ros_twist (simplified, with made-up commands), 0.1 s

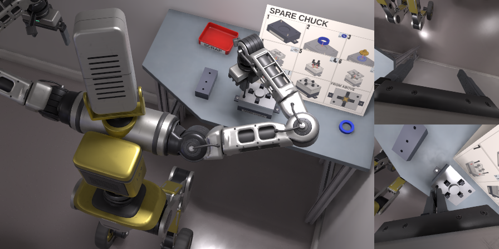R 347 -296 134, 0 0 -100, 79 -61 0, 4. L 278 352 234, 0 0 -100, 0 100 0, 110. Base. Camera -487 -399 1408, 44 17 -88, 31 -95 -2

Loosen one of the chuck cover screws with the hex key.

right_twist: {linear: {x: -0.013, y: 0.005, z: 0.001}, angular: {x: 0.01, y: -0.01, z: 2.23}}
right_gripper: {position: 0.000}
left_twist: {linear: {x: 0.000, y: 0.000, z: 0.000}, angular: {x: 0.00, y: 0.00, z: 0.00}}
left_gripper: {position: 0.110}
cmd_vel: {linear: {x: 0.000, y: 0.000}, angular: {z: 0.00}}
